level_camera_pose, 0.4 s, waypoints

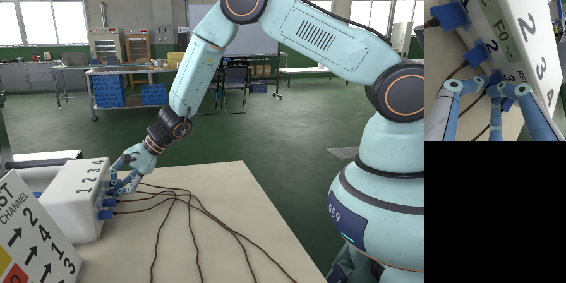R -280 387 751, -69 71 -12, -50 -36 78, 15, tips 0 -19 145, -6 -3 131, -16 11 145. Base. Camera 445, -1 32 95, 100 2 0
R430597438431571488450464578015t500500500i500500500m500500500 B500500500

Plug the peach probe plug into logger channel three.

R428596438430570488450463578000t500525486i496498498m531480477
